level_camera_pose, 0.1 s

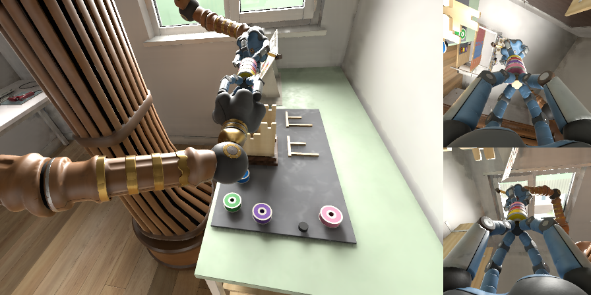R 34 275 562, 20 -7 98, -65 -76 8, 19, tips 0 -19 179, 20 0 178, 0 19 179, -19 0 179. L 65 265 724, -18 0 -98, 91 -39 -17, 16, tips 0 17 179, 18 0 178, 0 -18 179, -18 0 179. Base. Camera 602, -7 66 75, 99 11 0
R509569391520493598435424508019t500500500i500500500m500500500r500500500 L516566431482500402591461483016t500500500i500500500m500500500r500500500 B500500500

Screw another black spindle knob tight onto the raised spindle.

R509568390520494598474403500005t500512494i483499490m500483490r518501490 L516566431482499402568428488000t501484491i488500494m500524486r517499491
